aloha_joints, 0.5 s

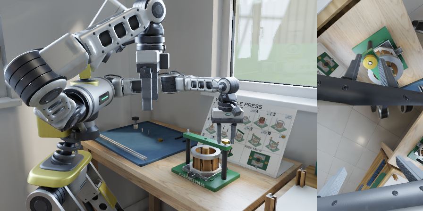R joints 147 61 -107 104 -55 115 -134, 330 -301 404, 0 0 -100, 0 100 0, 110. L joints 95 3 -90 48 -86 93 -44, 565 29 182, 0 -1 -100, -100 -1 0, 38. Torso joints 345. Base. Camera 421 -934 535, -11 97 -22, 99 11 -2
[1.651, 0.059, -1.571, 0.842, -1.509, 1.624, -0.772, 0.35, 2.561, 1.072, -1.869, 1.811, -0.960, 2.016, -2.333, 1.00, 0.345, 0.000, 0.000, 0.000]

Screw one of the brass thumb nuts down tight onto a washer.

[1.671, 0.059, -1.623, 0.845, -1.465, 1.597, 0.329, 0.35, 2.560, 1.074, -1.870, 1.815, -0.962, 2.013, -2.332, 1.00, 0.346, 0.000, 0.000, 0.000]
